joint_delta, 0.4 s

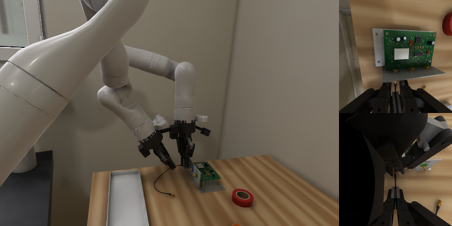R joints 17 42 -40 107 83 55 60, 551 -74 52, 57 -13 -81, -22 -98 0, 1. L joints 32 57 1 47 -13 72 -17, 606 -82 56, -4 -21 -98, -18 -96 22, 16. Camera 236 -654 425, 44 85 -28, 89 -45 5

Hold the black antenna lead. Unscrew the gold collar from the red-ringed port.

R500500500500501500500499 L573551562374571617426484
